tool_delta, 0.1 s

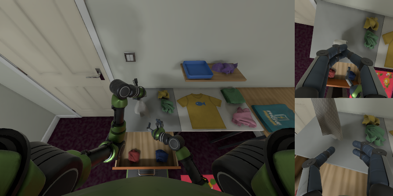R 48 720 273, -21 53 82, 95 -8 30, 44, tips 0 -31 146, 12 30 147, -12 30 147. L -53 539 387, -1 91 42, 100 -3 9, 0, tips 0 2 143, 12 0 145, -12 -1 145. Base. Head 0 55. Camera 1668, 0 82 57, 100 0 0

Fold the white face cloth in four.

R500489501501507496501t500500500i500500500m500501500 L500500500t500475483i500519488m500520488 B500500500
